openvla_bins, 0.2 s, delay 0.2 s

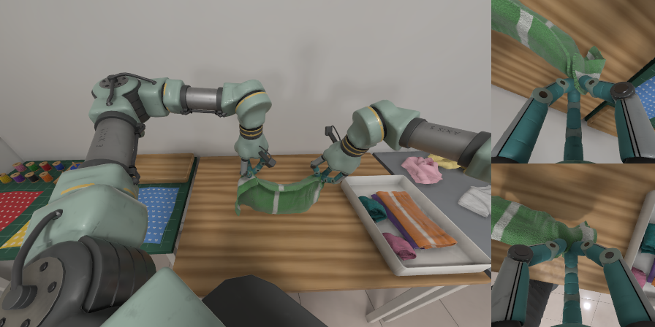R 250 40 585, -9 52 85, 96 29 -8, 3, tips 0 -19 146, 6 1 145, -3 -1 144. L 20 22 588, 3 68 73, -49 65 -58, 2, tips 0 17 147, 4 -1 148, -6 -2 149. Base. Head 37 39. Camera 1441, 0 -77 -63

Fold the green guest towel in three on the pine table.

132 118 129 133 128 127 17 128 128 128 128 128 128 128 128 128 131 122 128 129 127 129 34 128 128 128 128 128 128 128 128 128 128 128 128 128 128
